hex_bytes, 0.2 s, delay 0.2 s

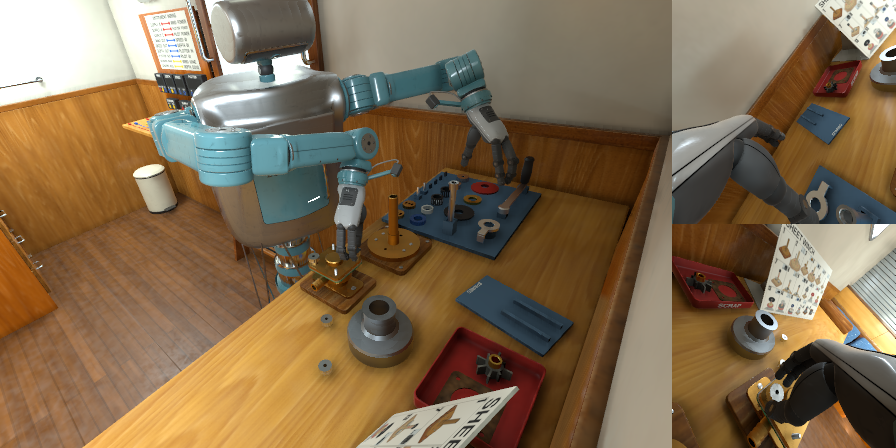R -3 450 604, 0 100 0, -37 0 -93, 32, tips 15 24 124, 24 70 125, 6 70 125. L 302 345 721, 0 100 0, -44 0 90, 96, tips 15 12 123, 24 -106 124, 6 -106 125. Base. Camera 1397, -5 54 84, 100 9 0

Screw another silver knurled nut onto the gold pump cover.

8047FC8057FD7FE2CEAA6800800800800800800800800800800800800800800800000800800800800800800800800800800800800
